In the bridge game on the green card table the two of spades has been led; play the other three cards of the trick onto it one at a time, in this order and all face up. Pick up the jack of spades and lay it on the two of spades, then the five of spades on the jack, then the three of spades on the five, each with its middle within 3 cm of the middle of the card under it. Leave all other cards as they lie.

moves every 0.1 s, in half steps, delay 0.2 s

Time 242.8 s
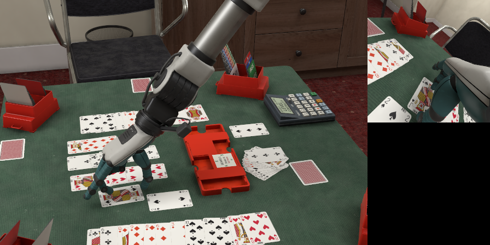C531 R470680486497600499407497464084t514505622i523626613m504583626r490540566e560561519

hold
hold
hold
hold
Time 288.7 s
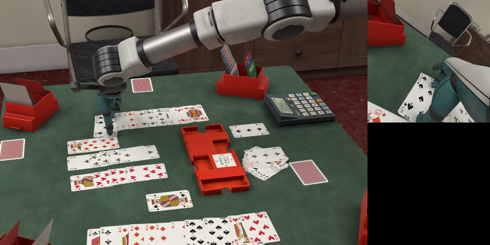C531 R453681559500600504483496598089t513500621i524625614m504582625r490540566e550597525

Rm500490499
Rm500493499
hold
hold
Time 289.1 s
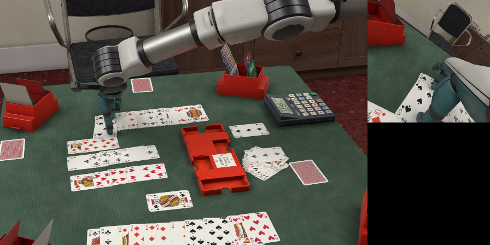C531 R453681559500600503483497599080t514505621i524625614m504574625r490540566e550597525

hold
R502496504
R502494507
R502494510
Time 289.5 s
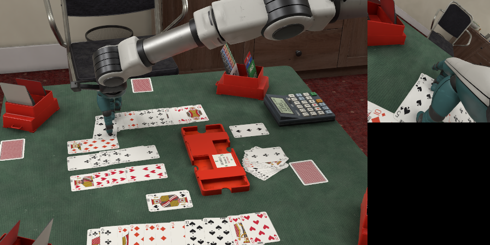C531 R453681559500600503483497599078t514505621i524625614m504572625r490540566e550597525

R502492510
R501482508
R502470504
R502458494
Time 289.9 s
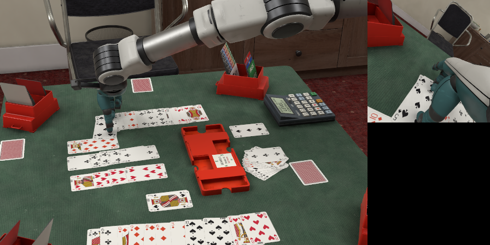C531 R453680561500600503483497599078t514505621i524625614m504571624r490540566e550595526

R505454486
R503464487
hold
hold
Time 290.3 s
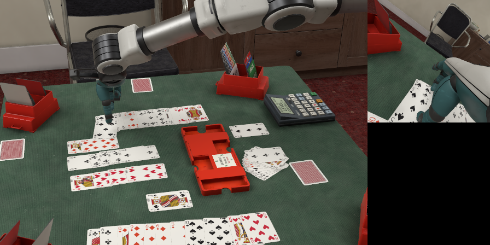C531 R453672560500600503483497599078t514505621i524625614m504571624r490540566e551590524

hold
Rt501486503i492483509m501474472
Rt501485503m502472451
Rt501486501i493483508m502480456
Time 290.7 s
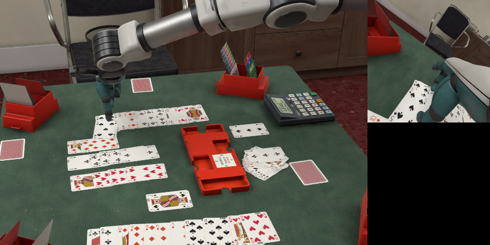C531 R453672560500600503483497599073t515498624i519617619m505555611r490540566e551590524

Rt500494498i498494502m501495479
Rt500497499m500499494
Rm500500497
hold
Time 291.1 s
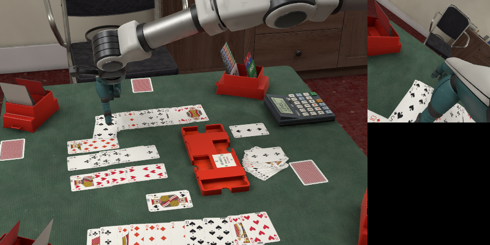C531 R453672560500600503483497599070t515489623i515605624m506543577r490540566e551590524

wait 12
R501496496t500509502i500492502
R502496494t500516501i500481498
R504496493t500515500i500482497
R504496493t500511495i500489495
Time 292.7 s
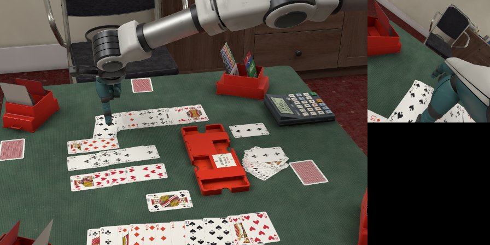C531 R453672559500600503483497599060t515495625i515597625m506544574r490540566e551590524

R502496494t500508497i500495498
R502496494t500516501i501484496m500500498r500500498
R502496494t500499500i500500498m500499500r500500501
R502496491t500503499i500499500r501500500
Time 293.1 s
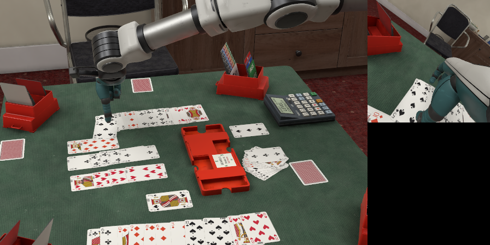C531 R453672558500600503483497599042t515508621i516584620m506544574r490540566e551590523

Rt501510498i501493499m500500498r500500498
R502496494t499497496i499505500m500501500r500500501
Rt500501501i500499499r499500500
R503496497t500507501i500494499m500500498r500500498
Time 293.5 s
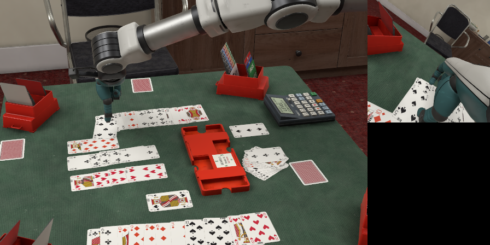C531 R453672557500600503483497599027t516517621i516575619m506544572r490540564e551590523

Rt498495499i499505500m500500501r500500501
Rt497494496i499508500r500500501
Rr500500502
Rm500500501
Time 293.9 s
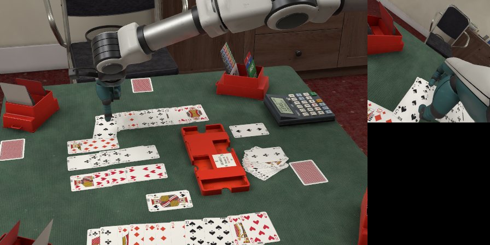C531 R453672556500600503483497599035t514512620i515582619m506544573r490540566e552590523

Rt500498499
Rt500499500
hold
Rt502500500
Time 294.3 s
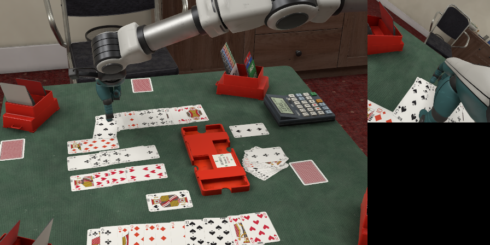C531 R453672556500600503483497599041t513508618i515586619m506544574r490540566e552590523

Ri506494504m500495502
Ri506492504m500499506
Ri506511501m499504511
Ri503518499m499505511
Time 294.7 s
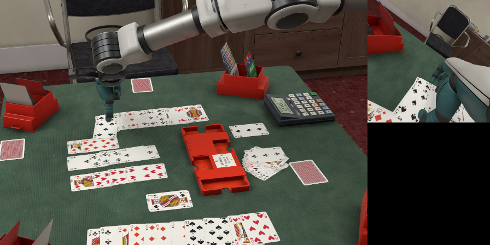C531 R453672556500600503483497599038t514508618i519582622m506541577r490540566e552590523

Ri502518499m499506511
Ri501515498m500507510
Ri500512498m500508510
Ri500510498m500509510
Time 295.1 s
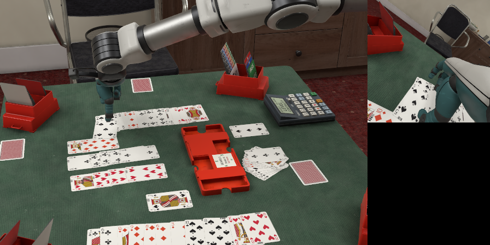C531 R453672556500600503483497599051t515508618i522601621m505548591r490540566e552590523

Ri500508499m501510509
Ri500506499m499511509
Ri500506499m500512508
Ri501507498m499513507
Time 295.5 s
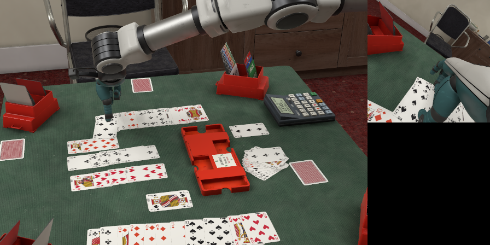C531 R453672556500600503483497599064t515508618i523613619m505560603r490540566e552590523

Ri501507497m500514506
Ri500503499m499498504
Ri500507496m500493503
Rm500505504
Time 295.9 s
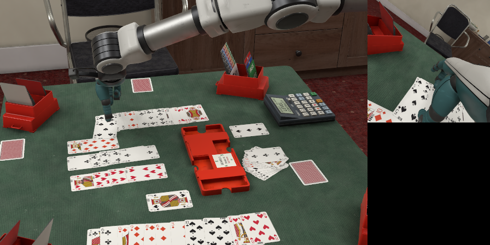C531 R453672556500600503483497599073t515508618i523621616m504572612r490540566e552590523

Rm500515505
Rm500516505
Rm500510504
Rm500507503
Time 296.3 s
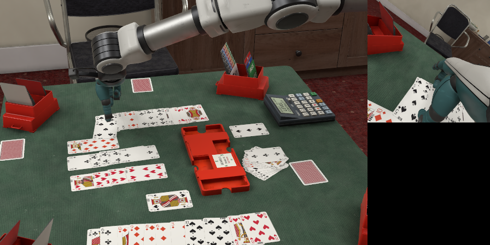C531 R453672556500600503483497599081t515508618i523627613m504582617r490540566e552590523

Rm500506503
Rm500506503
Rm500505503
Rm500505503
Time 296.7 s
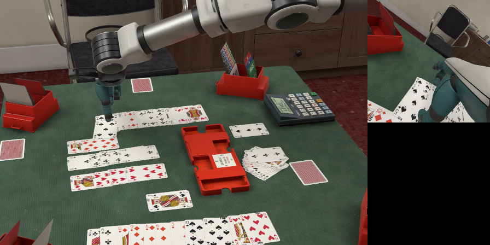C531 R453672556500600503483497599085t515508618i523627613m504590622r490540566e552590523

Rm500505502
Rm500505502
hold
hold
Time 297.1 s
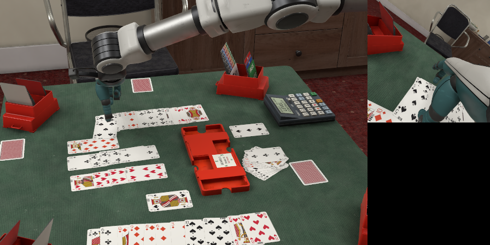C531 R453672556500600503483497599089t515508618i523627613m504597625r490540566e552590523

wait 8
R503502487504494501500
R506510476511488502500
R508520470514484502500
R507524477514486502500
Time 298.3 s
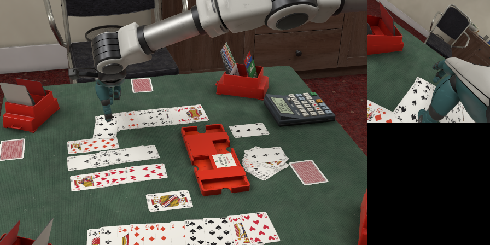C531 R453673554499600506479493598090t515508618i523627613m504599626r490540566e553591519

R505522486510490501500
R504518493
R501514498502498501500
R501512498
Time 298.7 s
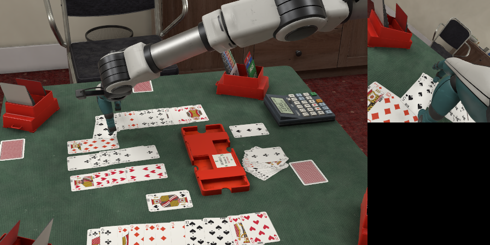C531 R454678552498599513472487595090t515508618i523627613m504599626r490540566e554594515

R503510500
R502504501
R503500505
R502498510
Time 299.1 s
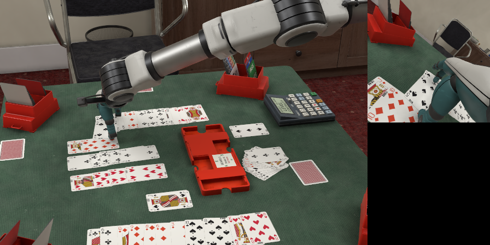C531 R454681551497599514472486595090t515508618i523627613m504599626r490540566e554596515

R501498511
R502498513
R502498513
R501498511
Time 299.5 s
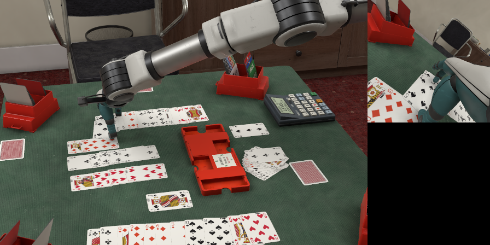C531 R454681553497599513472486595090t515508618i523627613m504599626r490540566e554596515

R501498511
R501498511
R502498513
R502498513
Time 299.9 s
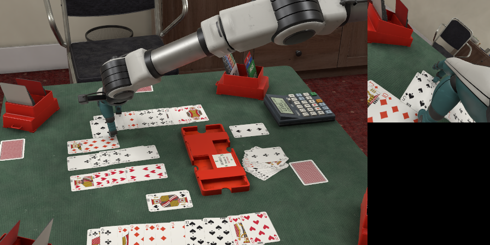C531 R454681556497599513472486595090t515508618i523627613m504599626r490540566e554596516

R502498513
R502498513
hold
hold
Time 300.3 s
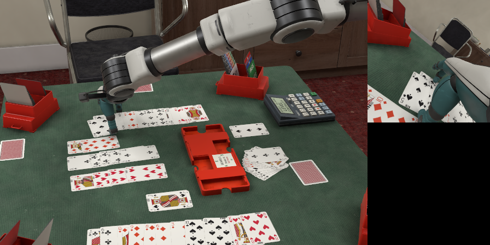C531 R454681558497599513472487595090t515508618i523627613m504599626r490540566e553595517

hold
hold
R498496499500490500500
R495496496500478500500
R494496495500472500500
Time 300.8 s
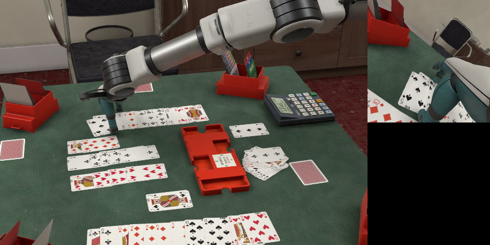C531 R453681559497599513470487594090t515508618i523627613m504599626r490540566e553594517

R494498495497474500500
R496500499493484499500
R499502502491494498500
R502506501493500496500
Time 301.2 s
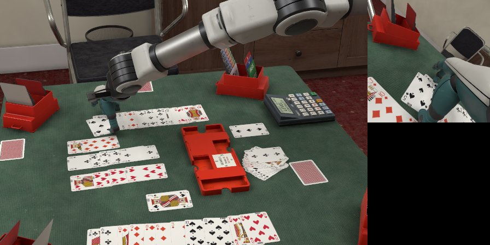C531 R452681558496599510454489588089t514508618i523627613m504599626r490540566e554590516

R503508500496500499500
R501508498
hold
Rm500499500
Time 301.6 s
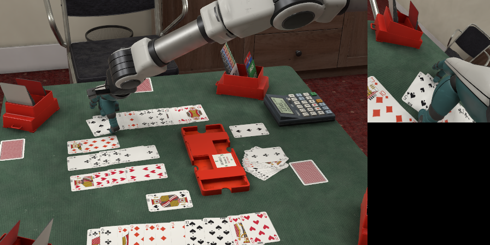C531 R452682558497600507454493588089t514509617i523627613m504599625r490540566e553589518

Rm500498501
Rm501498501
Rm501497501
Rm501497501
R504508498498500499500m501497501
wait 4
R503510500
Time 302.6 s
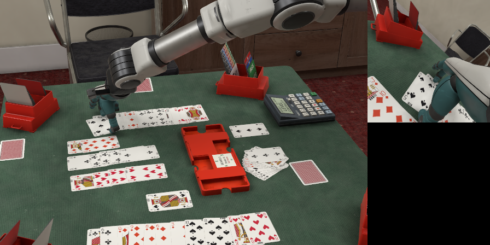C531 R452682558497600507453493588090t514508617i523627613m504598625r490540566e553589519

Rm500496501
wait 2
Rm500497501
R504510498m500484500
Rm500483500
hold
R505510497496502499500m500488500
hold
Rm500490500
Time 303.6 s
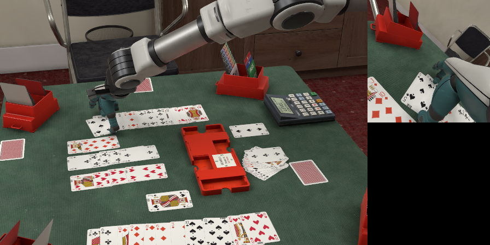C531 R451682558497600507454493588090t514506618i523627613m504594625r490540566e553589519

R505510497498500499500
Rm501491501
hold
Rm501492501
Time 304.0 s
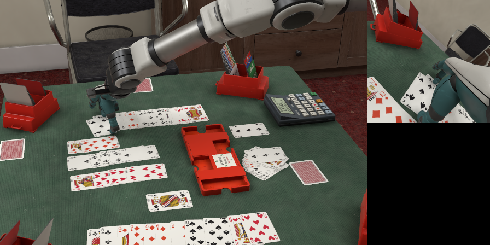C531 R452682558497600507454493588090t515505618i523627613m504593625r490540566e553589519

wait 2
R503508497
Rt499503500m500493500
R504506498
R504504498
R504502498t500502500
hold
R504500498m501494501
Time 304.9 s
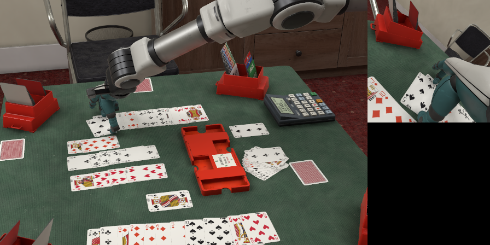C531 R452682558498600507454493588090t514505618i523627613m504593625r490540566e553589519

R503498497
R503498497t500503500
R503496497t501502500m500489499
Rt501501500m500488499
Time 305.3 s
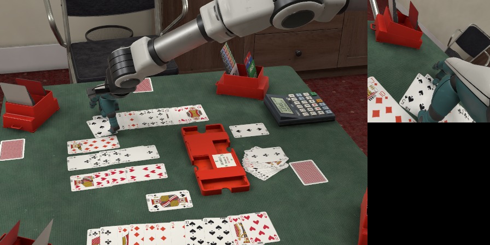C531 R452681558498600506454493588086t514507618i523627613m505590626r490540566e553588519

R503494500m500489499
Rm500494499
hold
R501496498
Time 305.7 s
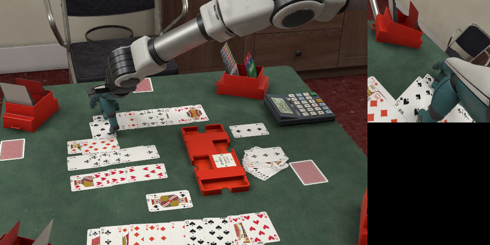C531 R452681558498600506454494588079t515508618i523627613m504578625r490540566e553588519

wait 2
R500496503
R499496507
R499496510
R498492509
